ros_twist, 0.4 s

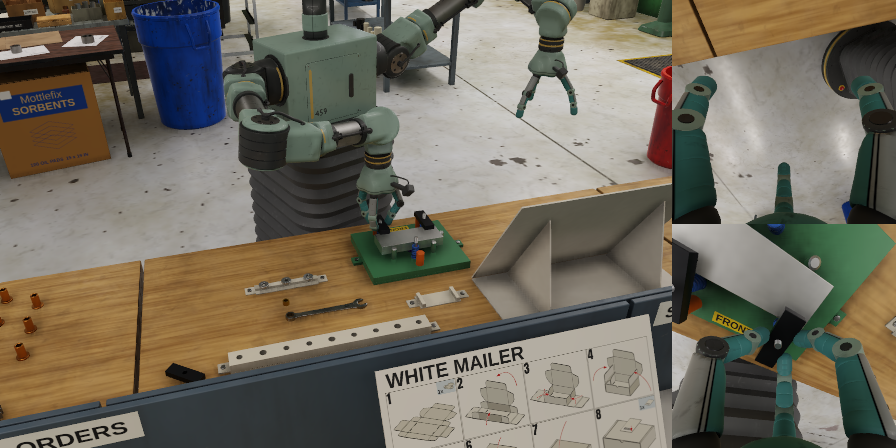R 377 -68 75, -1 0 -100, -33 -94 0, 27, tips 0 -26 147, 17 10 145, -16 10 146. L 375 477 234, 0 0 -100, 0 -100 0, 142, tips 0 82 147, 71 -41 147, -71 -41 147. Base. Camera 1321 -791 788, -72 46 -52, 56 83 -3

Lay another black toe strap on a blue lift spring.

right_twist: {linear: {x: 0.000, y: -0.001, z: -0.008}, angular: {x: 0.00, y: 0.00, z: 0.00}}
right_gripper: {position: 0.011}
right_thumb: {thumb_x: 0.000, thumb_y: 0.000, thumb_z: 0.000}
right_index: {index_x: 0.000, index_y: 0.000, index_z: 0.000}
right_middle: {middle_x: 0.000, middle_y: 0.000, middle_z: 0.000}
left_twist: {linear: {x: 0.000, y: 0.000, z: 0.000}, angular: {x: 0.00, y: 0.00, z: 0.00}}
left_gripper: {position: 0.142}
left_thumb: {thumb_x: 0.000, thumb_y: 0.000, thumb_z: 0.000}
left_index: {index_x: 0.000, index_y: 0.000, index_z: 0.000}
left_middle: {middle_x: 0.000, middle_y: 0.000, middle_z: 0.000}
cmd_vel: {linear: {x: 0.000, y: 0.000}, angular: {z: 0.000}}
